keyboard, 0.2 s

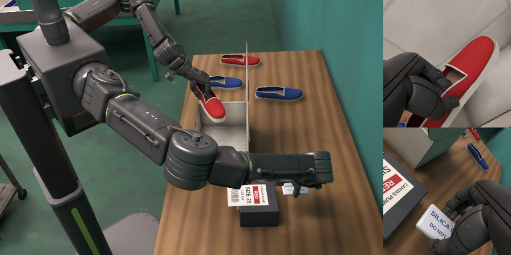R 202 764 631, 0 100 0, -2 0 100, 36, tips 13 13 104, 17 62 105, 4 61 105, -11 61 102, -23 59 92. L -37 701 1007, 0 100 0, -100 0 3, 0, tips 14 -33 103, 17 -47 106, 3 -42 105, -10 -38 102, -24 -41 92. Base. Camera 895, -7 64 77, 99 10 0

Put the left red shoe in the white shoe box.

R> x15 B 1 41 -6.3
